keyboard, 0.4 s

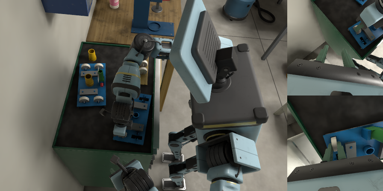R -31 979 421, -1 100 0, 16 0 99, 15. L -32 899 238, -34 82 45, 81 2 58, 44. Base. Camera 1023, 6 84 54, 100 -7 0

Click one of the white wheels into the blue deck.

R> r19 z15
